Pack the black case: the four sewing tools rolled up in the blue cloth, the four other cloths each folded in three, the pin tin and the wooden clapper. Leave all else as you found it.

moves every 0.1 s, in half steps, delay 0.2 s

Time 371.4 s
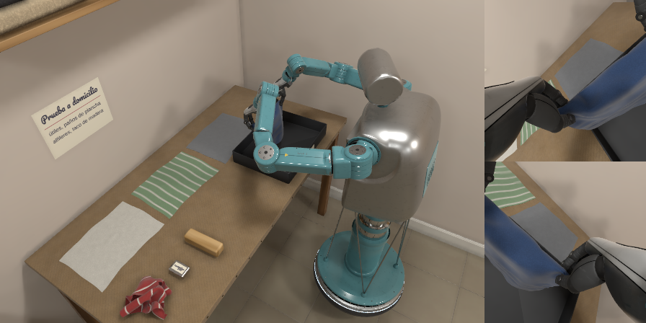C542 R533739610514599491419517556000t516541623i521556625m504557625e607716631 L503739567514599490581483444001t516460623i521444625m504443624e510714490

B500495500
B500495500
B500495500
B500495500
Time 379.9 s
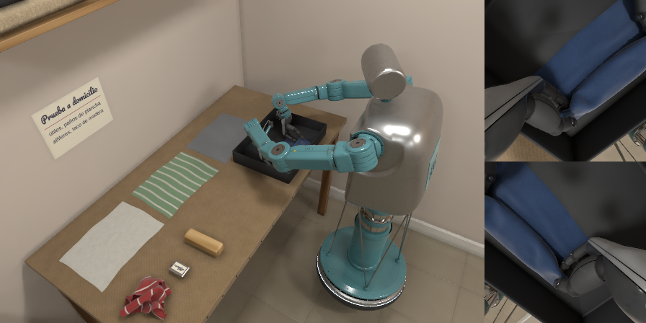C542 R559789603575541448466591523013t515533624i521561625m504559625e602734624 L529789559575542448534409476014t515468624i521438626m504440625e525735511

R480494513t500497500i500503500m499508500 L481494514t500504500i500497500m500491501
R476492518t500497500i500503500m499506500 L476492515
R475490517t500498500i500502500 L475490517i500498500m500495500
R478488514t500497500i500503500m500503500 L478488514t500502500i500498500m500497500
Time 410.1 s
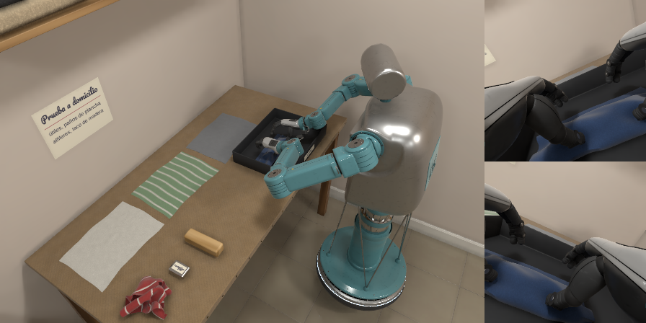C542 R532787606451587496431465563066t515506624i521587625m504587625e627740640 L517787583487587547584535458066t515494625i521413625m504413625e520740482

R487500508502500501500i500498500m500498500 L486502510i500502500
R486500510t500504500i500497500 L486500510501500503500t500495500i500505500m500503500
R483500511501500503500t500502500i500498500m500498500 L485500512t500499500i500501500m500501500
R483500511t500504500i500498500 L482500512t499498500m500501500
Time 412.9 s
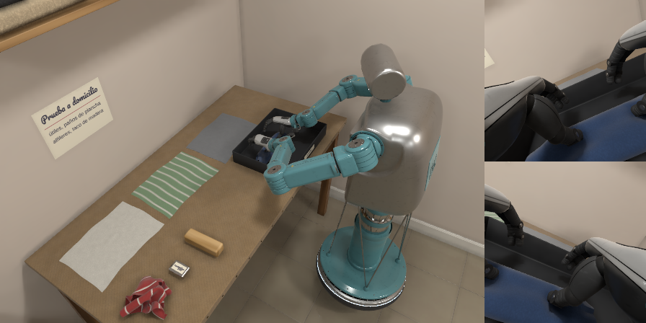C542 R523787613449586498433462563056t515511624i521582625m504582625e623739638 L507787590484586548583538459056t515489624i521418625m504418625e520740486

hold
hold
hold
hold
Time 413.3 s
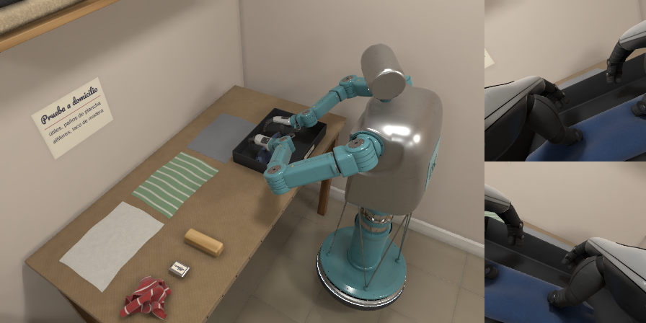C542 R523787613449586498433462563056t515511624i521582625m504582625e623739638 L507787590484586548583538459056t515489624i521418625m504418625e520740486

Rt500499500
L499500502
hold
hold
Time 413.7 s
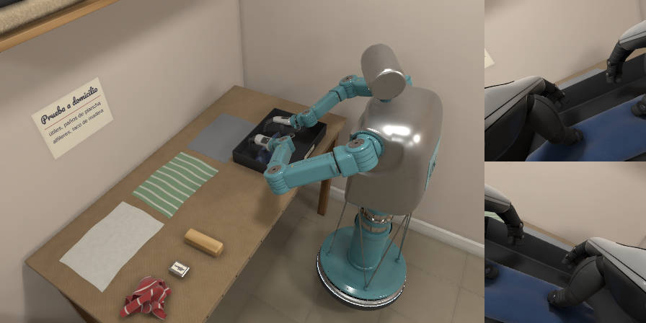C542 R523786612449586498433462563056t515511624i521582625m504582625e623739638 L507787590484586548583538459056t515489624i521418625m504418625e520740486

hold
hold
hold
hold
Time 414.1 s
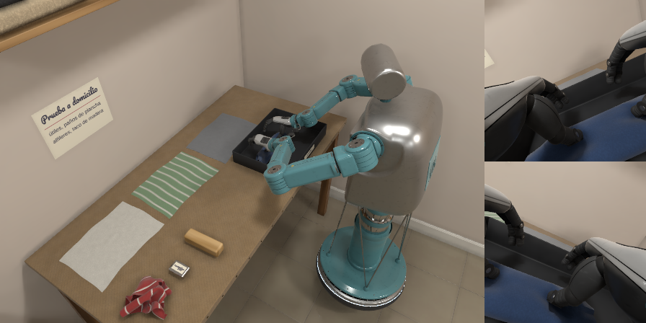C542 R523786612449586497432462563056t515511624i521582625m504582625e623739638 L507787590485586548583538459056t515489624i521418625m504418625e520740487

Rt499500500
hold
hold
R503492499e499492504 L504490498
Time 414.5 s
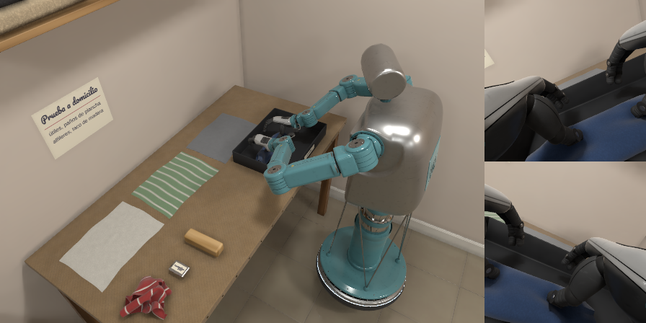C542 R523786612449586497432462563057t515511624i521582625m504582625e623739638 L507787590485586548583538459056t515489624i521418625m504418625e520740487

R505482496e500488507 L506480494
R509478494e503488507 L509476494
R513480492 L513482492
R518488488 L518490488
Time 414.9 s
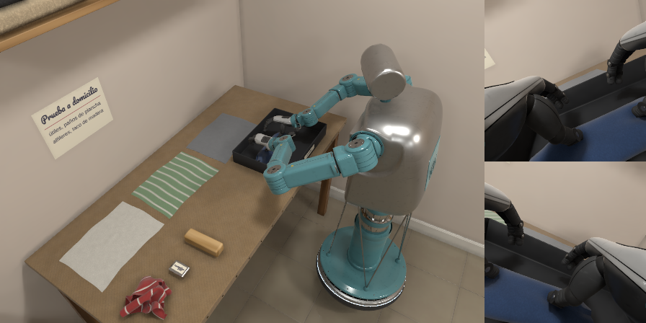C542 R523785612449586498432462563057t515511624i521582625m504582625e623738639 L508785590484586548583538459056t515489624i521418625m504418625e519739486

R523496484t500501500 L525498483
R530502479 L530502479
R534506477 L534504477e502506487
R530506479 L530506479e502506489
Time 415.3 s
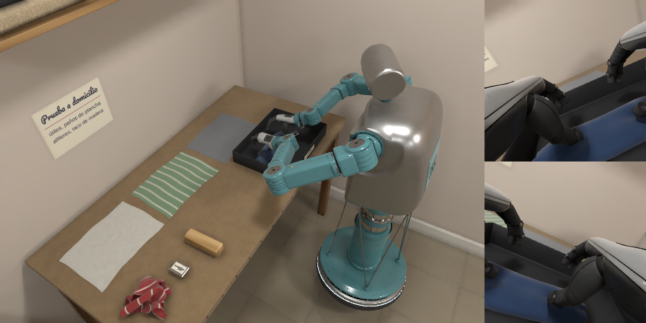C542 R527782610449586498433462563056t515511624i521582625m504582625e625738640 L511782587484586548583538459056t515489624i521418625m504418625e519738484

R523508484 L523508484e503508492
R514514490499500502500 L513514492e505510496
R505520496 L507522497502500501500e506510499
R501526498 L503528499
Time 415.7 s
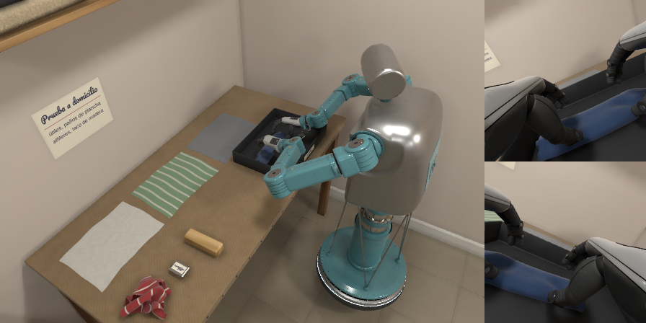C542 R533783605449586498433462563056t515511624i521582625m504582625e628740640 L518783583484586549583538459056t515489624i521418625m504418625e519740482

R501530498502500501500 L503530499
R501526498e499510494 L501524498502498501500
R501518498502502501500i500499500e498506496 L501518498
R499510502e498504496 L497510501501498503500
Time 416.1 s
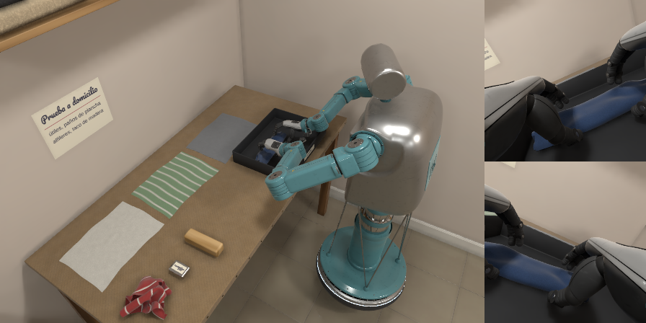C542 R534788605448586498433461563056t515511624i521582625m504582625e628743639 L518788582484586549583539459056t515489624i521418625m504418625e521743481

R499504502501500503500t500501500e499504497 L496504502501500503500t500499500i500501500
R495502504502500504500m500499500 L495502504501500503500m500501500
R491502506 L492502504502498504500
R488502507503502502500 L490502508m500501500
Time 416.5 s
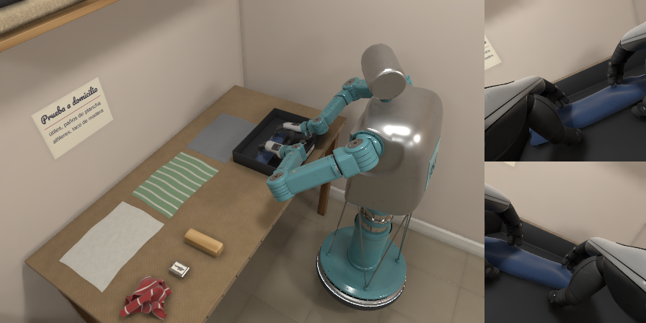C542 R534791605447585499434460564055t515512624i521582625m504582625e628744638 L518791582482585550583540461056t515489624i521418625m504418625e522744482

R486502510502502504500t500501500 L487502508502498504500t500499500
R485502512502502504500i500499500m500499500 L483502511502498504500i500501500m500501500
R484502513502502504500 L482502512504498505500
R482500512504502505500i500499500 L482502512i500501500m500501500
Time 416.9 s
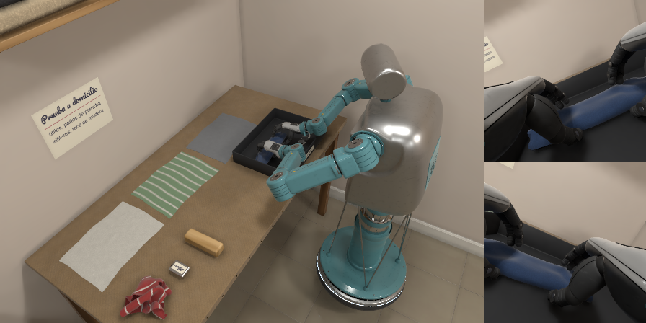C542 R532791606445584501435457563054t515513624i521582625m504581625e627744638 L516791584480584551582543462054t516487624i521419625m504419625e522745483

R481500511504502505500 L482502512502498504500t499500500
R480500513504502505500t499501500i500499500m500499500 L478500514504498505500t499496500i500503500m500502500
R481500514504502505500t499500500 L478500514504498505500t499500500i500501500m500501500e499498512
R480500516504502505500t500504500i500497500m500498500 L480500513504498505500t500496500i500503500m500502500e498496513
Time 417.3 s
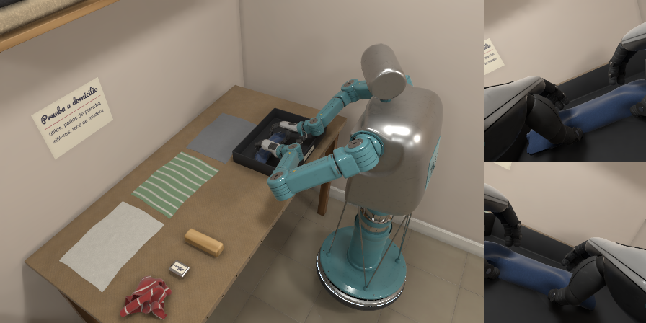C542 R528790609443582503438454563052t516513624i521581625m504581625e626745636 L513790586477582552581545464052t516487624i521419625m504420625e523746484

R480500513502502504500t500506500i500496500 L480500513504498505500t500499500i500501500m500501500
R480500513502502504500t500507500i500496500m500498500e487496494 L481500514504498505500t499500500
R482500512504502505500t499499500i500501500m500499500e489496495 L482500512502498504500
R483498511504502505500i500502500 L485500512502498504500
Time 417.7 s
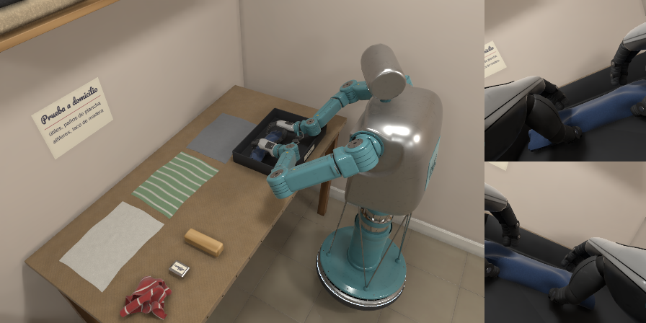C542 R524790612441580506440451563047t516517624i521578625m504579626e624745635 L508790589474580554580549466047t516484624i521422625m504421625e522745487

R484500509502502504500t500497500i500501500 L483500511502498504500t500499500m500501500
R486500510t500499500 L484500509
R487500508501500503500i500499500 L487500508502500504500
R490500508 L490500508i500501500
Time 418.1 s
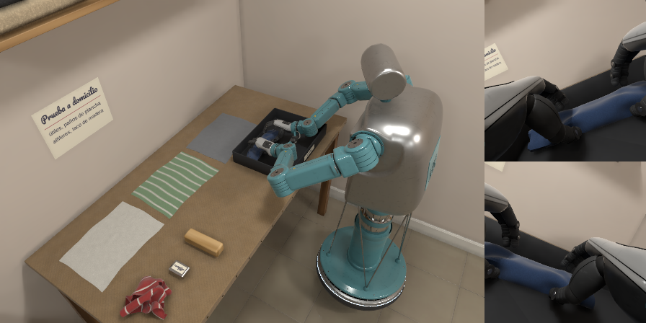C542 R520790614438578509443448563047t515516624i521578625m504578625e622745634 L505790592470578555579552468047t515485624i521422625m504422625e523746489

R494500506501502503500 L494500506
hold
R497500501
hold
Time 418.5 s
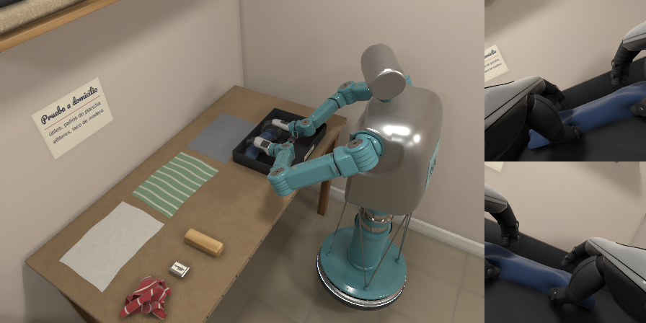C542 R518790616437577509444446563047t515516624i521577625m504578625e621745633 L502790593469577556579554469046t515484624i521423625m504422625e523746490

hold
R500500500
R501498498
R508494496 L505494496
R513488492 L513488492
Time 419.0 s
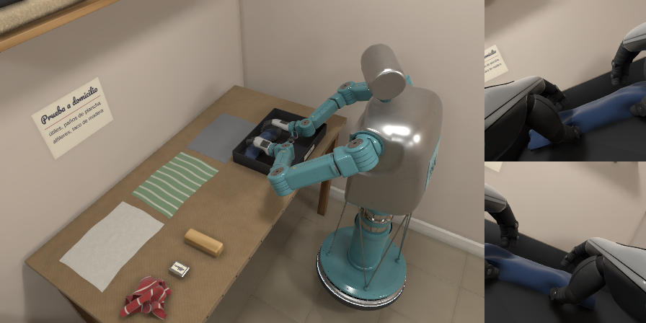C542 R518790616437577510444446563047t515516624i521577625m504578625e621746633 L502790593469577556578554469046t515484624i521423625m504422625e523746490

R517484489 L518484488
R518480488501500498500 L519480489
R520476487501498496500 L516476487498500499500t500496500i500503500m500502500
R522472488498498492500e505476518 L513470487494500498500t500498500i500502500e487478494
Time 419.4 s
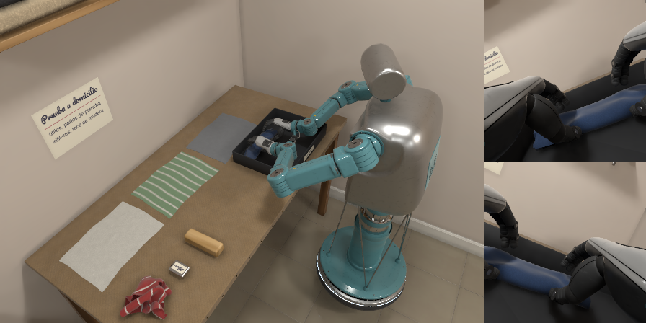C542 R521787614437577510444446563047t515516624i521577625m504578625e623745634 L505787591469577556578554469046t515484624i521423625m504422625e523746488

R523468491498496484500 L511464488488502497500t500497500
R523462494497494479500 L508458488483504493500t500495500i500503500m500502500
R525458495498494474500 L506456484481506492500t500499500i500501500m500501500
R528456494497492472500 L506454484478506493500t500496499i500504499m500503499
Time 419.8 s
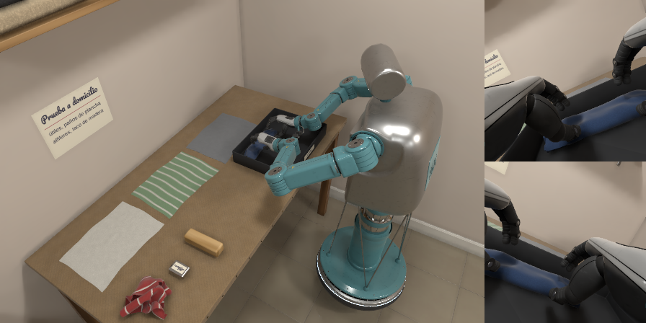C542 R526781612443582507438451562047t515516624i521577625m504578625e624741638 L508781588471581551579550465041t515481624i521425625m504424625e521742486

R528456497497492469500e498444521 L502456482477504492500t500501500i500501500m500502500
R528456497497494469500e493440517 L501458484478504493500t499500500i500501500m500502500
R527458499497496469500 L497462483481504497500t500498500
R527462499497496472500 L492466483482502498500t500499500i500501500m500502500e488458499
